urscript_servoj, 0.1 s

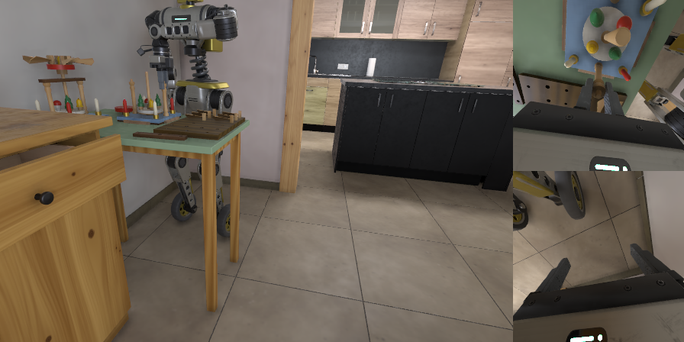R joints -31 16 -30 31 -33 2 -117, -143 -290 469, -7 5 -100, 6 -100 -5, 110. L joints 75 35 -91 119 -106 88 10, 344 91 928, 1 0 -100, -97 -26 -1, 21. Torso joints 465. Base. Camera 1265 1021 1032, -83 -42 -36, -47 88 4
servoj([-0.5476, 0.2727, -0.5237, 0.5393, -0.5831, 0.0320, -2.0364]) # right
rq_move(0) # right
servoj([1.3133, 0.6048, -1.5888, 2.0732, -1.8424, 1.5295, 0.1659]) # left
rq_move(207) # left
set_torso([0.465])
set_base([0.000, 0.000, 0.0000])

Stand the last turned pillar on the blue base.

servoj([-0.5552, 0.2888, -0.5565, 0.5682, -0.5688, 0.0137, -2.0157]) # right
servoj([1.2979, 0.6059, -1.6034, 2.0626, -1.8571, 1.5138, 0.1592]) # left
rq_move(254) # left
set_torso([0.464])
